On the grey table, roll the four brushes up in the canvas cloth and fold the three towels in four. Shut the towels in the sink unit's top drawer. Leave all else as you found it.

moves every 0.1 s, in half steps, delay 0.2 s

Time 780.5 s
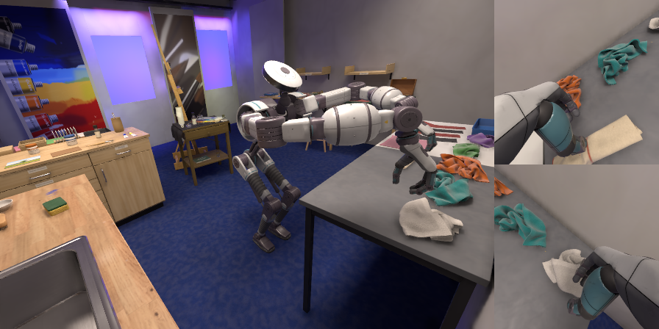C524 R642614429476595520574531440038t521529653i530587655m506589654e524563458 L734628540495600506436492577045t521475653i530409655m506409654e699561667

R537504521 L500480414512504507500t500499500i500501500m500501500e506474390
R535506521 L500480414510504507500t500499500i500501500e502480390
R535504521 L500480414509504509500i500499500e496480391
R534506523 L500480416510502507500
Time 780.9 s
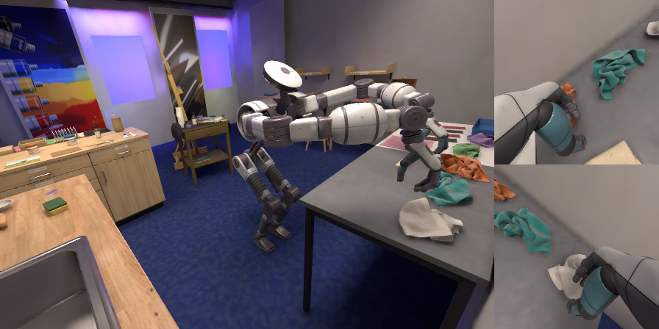C524 R649615433476595520574531440039t521528653i530588655m506588654e529563459 L734625524490599514439483577039t522472653i530413654m506412654e700556650

R536506523 L500478414510502507500
R534506523e531494510 L502480416510504507500
R533506520 L502484424510504507500
R527502516 L501486436508502505500
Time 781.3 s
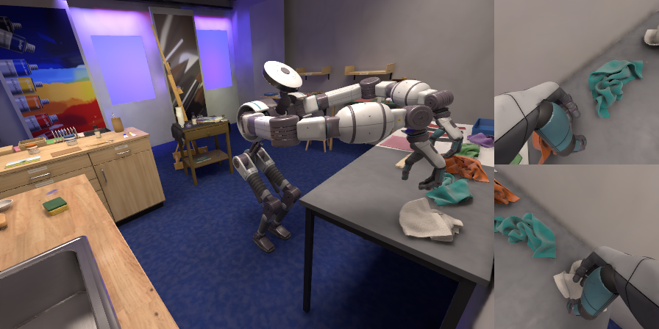C524 R657616438476595520574531440039t521528653i530588655m506588654e538563461 L733620505483596522443472577040t521472653i530412654m506412654e697553621

R519504511 L499490454506502502500
R512502507 L500492470
R506500504 L501496486502500500500
L500498496
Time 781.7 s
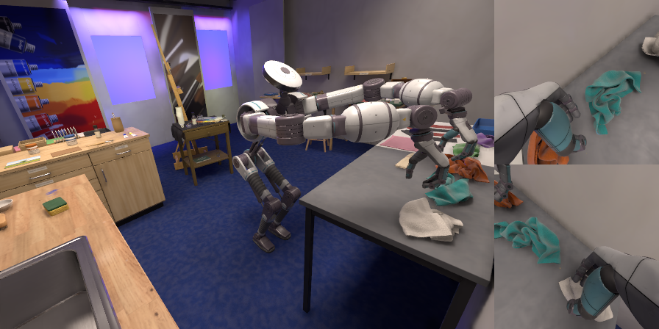C524 R662617441476595519574531440039t521528653i530588655m506588654e542563462 L733617493480594528445466576040t521472653i530412654m506412654e693554606

hold
hold
R494500500 L494500498498496500500t500499500i500501500m500502500
R490498501502498498500 L486500493494492500500t500496500i500504500m500504500
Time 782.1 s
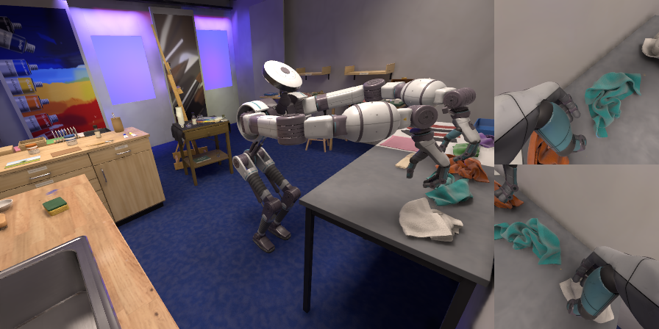C524 R663617441476595519574531440039t521528653i530588655m506588654e542563463 L733617492480594528445465576040t521472653i530412654m506412654e693554605

R482496501502496498500 L475500486492486501500t500492499i500504499m500503499e501490514
R474496502502492496500 L467498482490480501500t500500501i500500501m500501500e501488514
R466494500502490496500 L458500475488476501500t500501500i500499500e501488512
R462494499502490496500 L454500473486472501500t501491498i500506499m500504499e501486514
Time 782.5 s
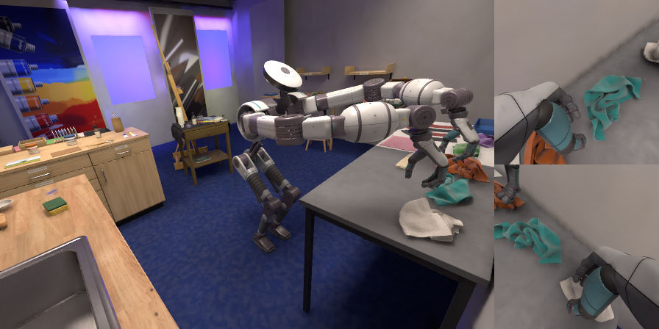C524 R661617441477595520575531441039t521528653i530588655m506588654e540564462 L731617490478595524441468574033t521469653i530415654m506415654e693553606

R460494501502490494500 L452504472484470501500t500499500i500502500m500501500e501486512
R460496503502490494500 L454506475484470501500t500496500i500502500m500501500e501488512
R462494501502490494500 L456504475484470501500t499505501i500498501m500499501e499486510
R462494501502490496500 L458504477484468501500
